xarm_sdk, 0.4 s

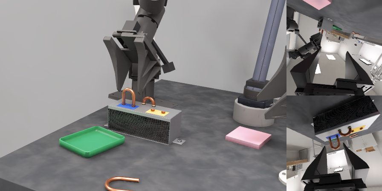R 258 -194 99, 70 10 -71, -6 100 8, 52. L 203 93 110, 49 -84 -24, 84 53 -13, 75. Camera 949 327 351, -78 -55 -30, -59 81 4
right.set_servo_cartesian([258.4, -193.9, 99.0, 173.7, 44.3, 178.9])
right.set_gripper_position(590)
left.set_servo_cartesian([202.9, 93.2, 109.7, -152.2, 74.0, 149.1])
left.set_gripper_position(850)

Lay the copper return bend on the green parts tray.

right.set_servo_cartesian([262.9, -193.3, 88.8, 173.9, 44.2, 179.7])
left.set_servo_cartesian([203.0, 93.3, 109.7, -152.2, 74.0, 149.1])
